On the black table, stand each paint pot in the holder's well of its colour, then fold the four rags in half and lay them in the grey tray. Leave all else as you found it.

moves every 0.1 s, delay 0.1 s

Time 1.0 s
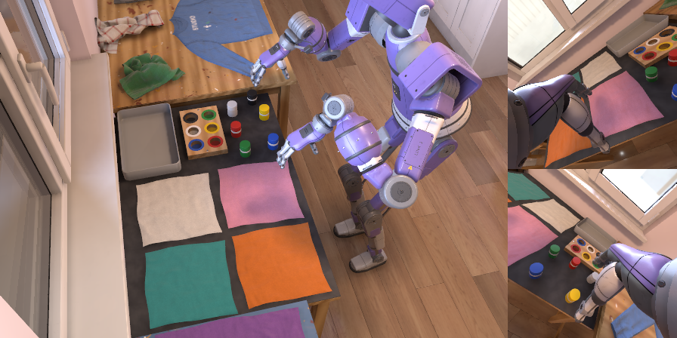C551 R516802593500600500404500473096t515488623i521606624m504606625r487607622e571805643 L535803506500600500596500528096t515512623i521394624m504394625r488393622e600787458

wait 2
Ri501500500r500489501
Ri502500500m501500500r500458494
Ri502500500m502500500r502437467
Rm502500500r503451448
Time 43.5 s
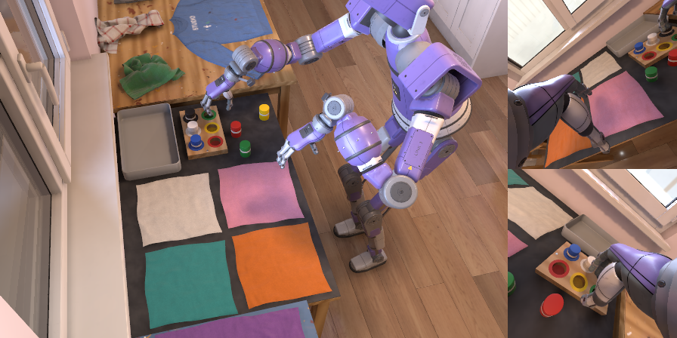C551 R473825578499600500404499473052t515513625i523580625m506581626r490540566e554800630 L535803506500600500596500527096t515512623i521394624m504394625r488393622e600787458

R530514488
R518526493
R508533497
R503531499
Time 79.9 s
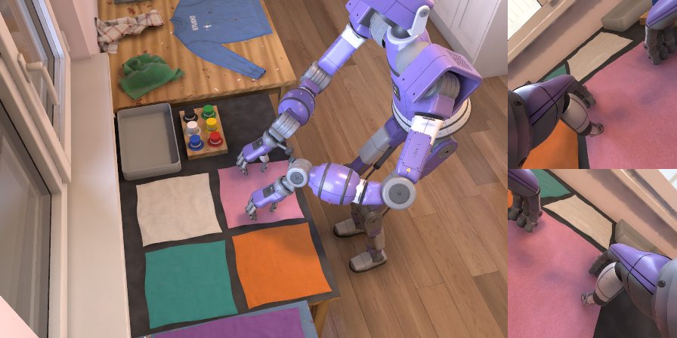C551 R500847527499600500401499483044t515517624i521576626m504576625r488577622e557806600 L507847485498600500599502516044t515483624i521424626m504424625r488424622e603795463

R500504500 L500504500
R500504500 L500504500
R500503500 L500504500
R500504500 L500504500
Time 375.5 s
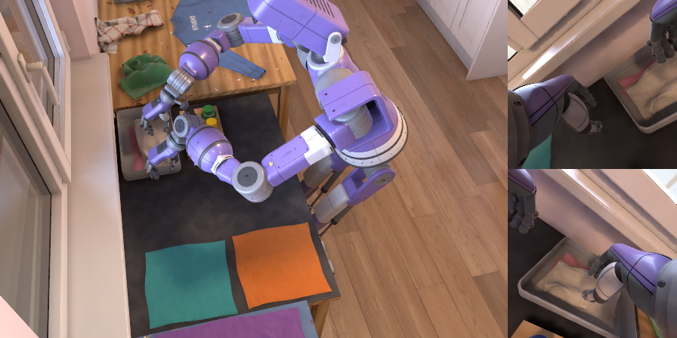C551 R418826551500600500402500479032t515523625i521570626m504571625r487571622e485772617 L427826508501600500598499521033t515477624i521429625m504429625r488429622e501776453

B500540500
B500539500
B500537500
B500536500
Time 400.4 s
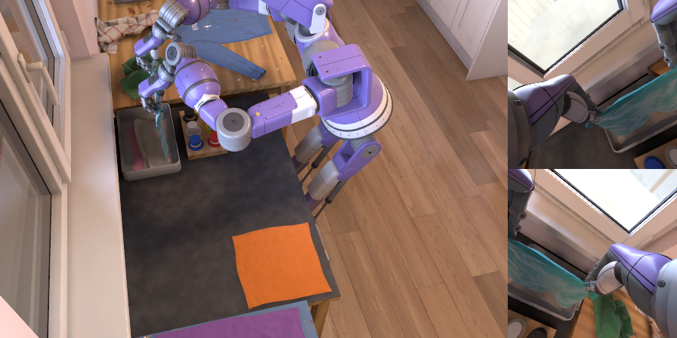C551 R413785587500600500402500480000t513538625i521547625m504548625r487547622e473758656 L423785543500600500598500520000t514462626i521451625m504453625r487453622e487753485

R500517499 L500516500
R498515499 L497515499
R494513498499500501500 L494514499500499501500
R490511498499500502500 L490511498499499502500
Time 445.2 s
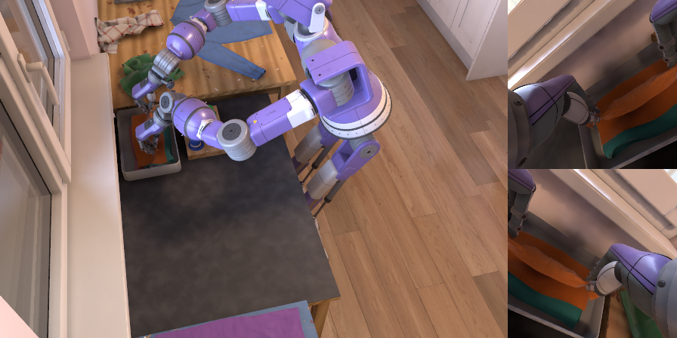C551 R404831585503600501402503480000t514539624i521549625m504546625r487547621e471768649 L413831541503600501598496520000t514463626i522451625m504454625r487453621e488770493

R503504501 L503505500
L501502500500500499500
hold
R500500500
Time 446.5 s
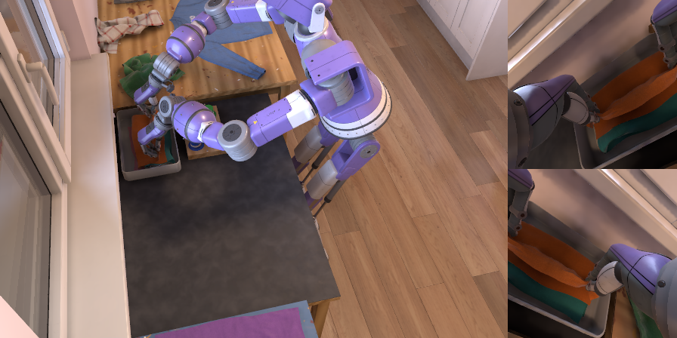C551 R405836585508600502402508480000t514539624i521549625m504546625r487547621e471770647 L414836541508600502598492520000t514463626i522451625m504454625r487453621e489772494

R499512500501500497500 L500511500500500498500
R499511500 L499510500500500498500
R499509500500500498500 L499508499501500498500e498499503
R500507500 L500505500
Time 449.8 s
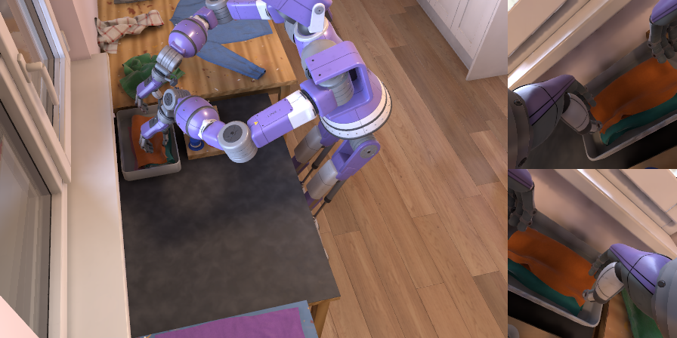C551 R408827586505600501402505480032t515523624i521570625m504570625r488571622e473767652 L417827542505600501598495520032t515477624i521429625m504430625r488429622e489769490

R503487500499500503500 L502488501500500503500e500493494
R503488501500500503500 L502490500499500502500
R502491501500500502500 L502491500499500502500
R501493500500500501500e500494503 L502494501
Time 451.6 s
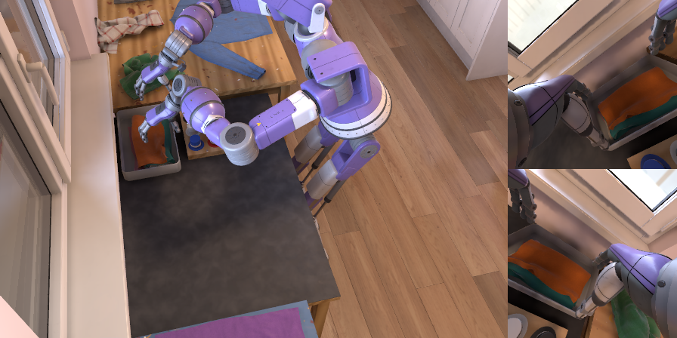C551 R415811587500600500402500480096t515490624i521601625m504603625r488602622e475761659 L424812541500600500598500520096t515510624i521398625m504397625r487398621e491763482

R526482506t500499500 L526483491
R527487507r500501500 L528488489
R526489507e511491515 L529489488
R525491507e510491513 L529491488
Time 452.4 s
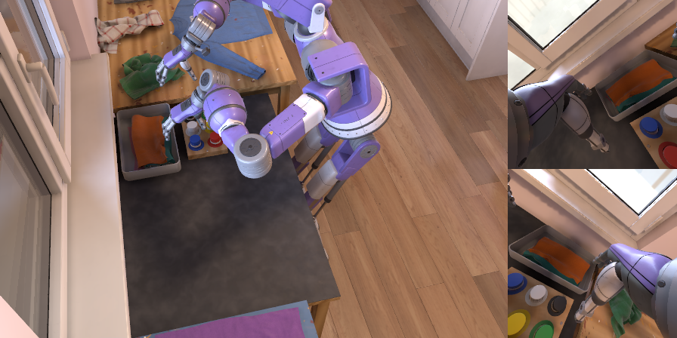C551 R436800593500600500402500480096t515488623i521605624m504606625r488607621e484754671 L448800532499600500598501520096t515512623i521394624m504394625r487393621e502758465

R520494505 L525493490
R517494505 L521494492
R513495504 L516496493e509494491
R509497502 L511497496
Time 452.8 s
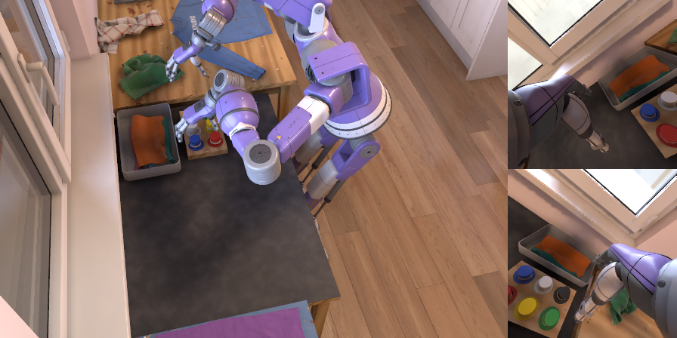C551 R444797595500600500402500480096t515488623i521605624m504606625r488607621e488752674 L458797528500600500598500520096t515512623i521394624m504394625r487393621e507757460

R505498501 L506498498
L503500499
hold
hold
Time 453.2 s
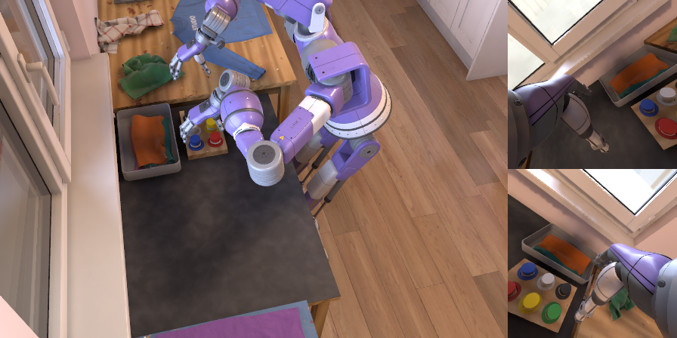C551 R446797595500600500402500480096t515488623i521605624m504606625r488607621e488752674 L460797527500600500598500520096t515512623i521394624m504394625r487393621e508756460

hold
hold
hold
hold
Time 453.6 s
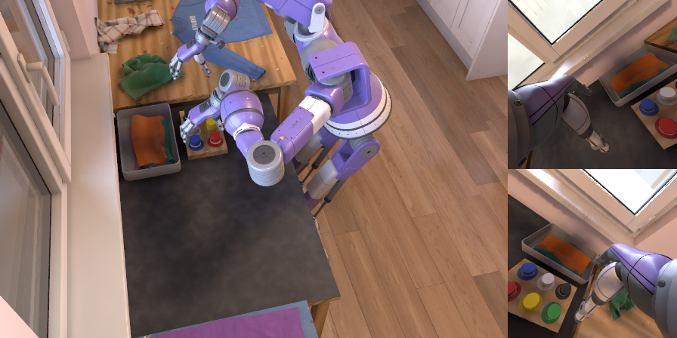C551 R446797595500600500402500480096t515488623i521605624m504606625r488607621e488752674 L460797527500600500598500520096t515512623i521394624m504394625r487393621e508756460

hold
hold
hold
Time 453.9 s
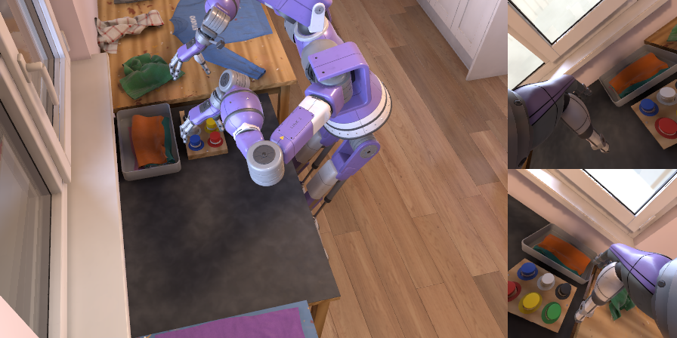C551 R446797595500600500402500480096t515488623i521605624m504606625r488607621e488752674 L460797527500600500598500520096t515512623i521394624m504394625r487393621e508756460

hold
hold
hold
hold
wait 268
done
